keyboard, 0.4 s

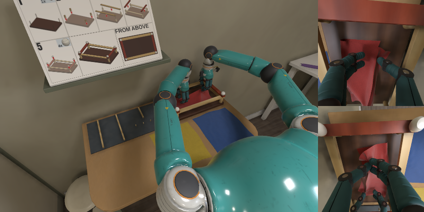R 264 622 800, 2 100 1, 41 0 -91, 0, tips 0 -8 146, 12 4 148, -12 4 148. L 120 662 750, -1 100 4, -41 -4 91, 28, tips 0 23 145, 12 -22 147, -12 -22 146. Base. Camera 719, -2 69 72, 100 3 0

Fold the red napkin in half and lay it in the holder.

R> r5 s1 L> d1 r1
